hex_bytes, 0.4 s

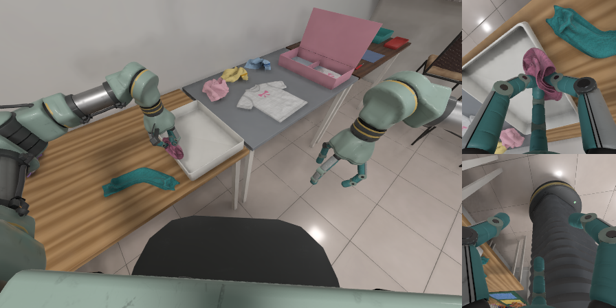R 275 426 262, -15 98 -10, 1 -10 -100, 89, tips 0 -53 147, 46 26 146, -46 26 147. L -216 467 419, 6 100 4, -79 7 -61, 4, tips 0 17 147, 5 -4 146, -5 -4 146. Base. Head 3 52. Camera 1425, 0 79 62, 100 0 0

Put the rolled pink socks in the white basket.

8048008008008008005DD8008008008008008008008008007E55899057867FF7D3FFF800800800800800800800800800800800800800800
